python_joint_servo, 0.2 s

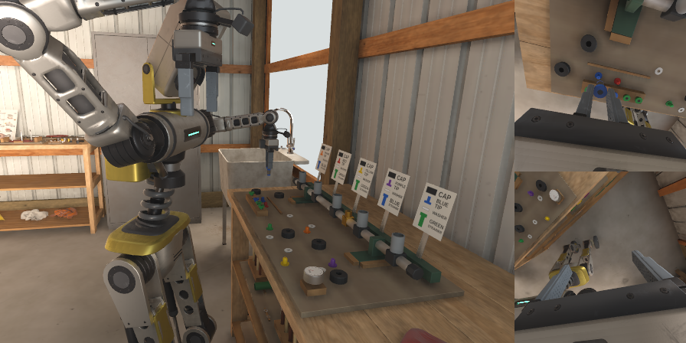R joints 17 137 17 108 -33 103 -154, 256 -312 467, 0 0 -100, 0 -100 0, 110. L joints 111 113 -101 110 85 -101 23, 241 536 180, 0 0 -100, 42 -91 0, 24. Torso joints 473. Base. Camera 482 -897 499, -19 95 -23, 98 21 2
right.servo_j([0.304, 2.387, 0.297, 1.893, -0.582, 1.806, -2.695])
right.gripper.move(0.110)
left.servo_j([1.932, 1.974, -1.761, 1.924, 1.491, -1.756, 0.393])
left.gripper.move(0.024)
torso.move(0.473)
base.move(0.000, 0.000, 0.000)

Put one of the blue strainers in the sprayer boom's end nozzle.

left.servo_j([1.926, 1.829, -1.742, 1.714, 1.503, -1.754, 0.323])
left.gripper.move(0.020)
